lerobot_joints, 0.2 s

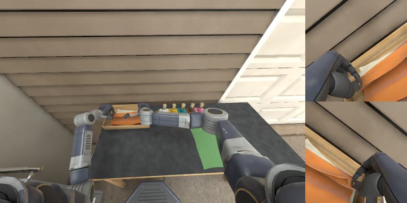R joints 9 65 -97 79 12 -61 88, 575 66 85, 25 12 -96, 96 10 27, 0, tips 15 48 122, 15 61 125, 7 45 63, -10 43 56, -22 42 51. L joints 45 19 -34 93 29 -59 -16, 567 265 85, 25 -12 -96, -96 10 -26, 0, tips 16 -43 122, 16 -58 124, 7 -45 63, -10 -43 56, -22 -42 51. Torso joints 609. Base. Camera 115 -2 671, 70 -3 -72, -4 -100 0
{"right_j1.pos": 9.3, "right_j2.pos": 64.5, "right_j3.pos": -96.9, "right_j4.pos": 78.8, "right_j5.pos": 12.5, "right_j6.pos": -61.3, "right_j7.pos": 88.0, "right_grip.pos": 0, "right_thumb_x.pos": 15.1, "right_thumb_y.pos": 47.7, "right_thumb_z.pos": 122.0, "right_index_x.pos": 15.5, "right_index_y.pos": 61.4, "right_index_z.pos": 124.7, "right_middle_x.pos": 6.9, "right_middle_y.pos": 44.7, "right_middle_z.pos": 62.6, "right_ring_x.pos": -10.4, "right_ring_y.pos": 43.2, "right_ring_z.pos": 56.0, "right_little_x.pos": -21.9, "right_little_y.pos": 41.7, "right_little_z.pos": 50.5, "left_j1.pos": 44.7, "left_j2.pos": 19.1, "left_j3.pos": -33.8, "left_j4.pos": 92.9, "left_j5.pos": 29.4, "left_j6.pos": -59.3, "left_j7.pos": -15.7, "left_grip.pos": 0, "left_thumb_x.pos": 16.4, "left_thumb_y.pos": -43.3, "left_thumb_z.pos": 122.0, "left_index_x.pos": 16.1, "left_index_y.pos": -57.7, "left_index_z.pos": 123.7, "left_middle_x.pos": 6.5, "left_middle_y.pos": -44.8, "left_middle_z.pos": 62.6, "left_ring_x.pos": -10.2, "left_ring_y.pos": -43.2, "left_ring_z.pos": 55.9, "left_little_x.pos": -22.1, "left_little_y.pos": -42.0, "left_little_z.pos": 50.9, "t1.pos": 608.7, "forward.pos": 0.0, "left.pos": 0.0, "turn_left.pos": 0.0}

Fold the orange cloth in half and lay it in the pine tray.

{"right_j1.pos": 9.4, "right_j2.pos": 66.2, "right_j3.pos": -95.4, "right_j4.pos": 79.1, "right_j5.pos": 14.3, "right_j6.pos": -61.8, "right_j7.pos": 86.1, "right_grip.pos": 0, "right_thumb_x.pos": 16.4, "right_thumb_y.pos": 57.8, "right_thumb_z.pos": 118.0, "right_index_x.pos": 17.9, "right_index_y.pos": 47.5, "right_index_z.pos": 119.7, "right_middle_x.pos": 6.8, "right_middle_y.pos": 44.6, "right_middle_z.pos": 63.3, "right_ring_x.pos": -10.6, "right_ring_y.pos": 43.5, "right_ring_z.pos": 55.9, "right_little_x.pos": -21.3, "right_little_y.pos": 41.3, "right_little_z.pos": 51.1, "left_j1.pos": 43.4, "left_j2.pos": 22.2, "left_j3.pos": -33.4, "left_j4.pos": 93.1, "left_j5.pos": 29.7, "left_j6.pos": -61.2, "left_j7.pos": -13.3, "left_grip.pos": 0, "left_thumb_x.pos": 16.5, "left_thumb_y.pos": -53.1, "left_thumb_z.pos": 117.8, "left_index_x.pos": 17.5, "left_index_y.pos": -46.9, "left_index_z.pos": 119.7, "left_middle_x.pos": 6.5, "left_middle_y.pos": -44.4, "left_middle_z.pos": 63.1, "left_ring_x.pos": -10.4, "left_ring_y.pos": -43.4, "left_ring_z.pos": 55.8, "left_little_x.pos": -21.6, "left_little_y.pos": -41.9, "left_little_z.pos": 51.1, "t1.pos": 608.7, "forward.pos": 0.1, "left.pos": 0.0, "turn_left.pos": 0.0}
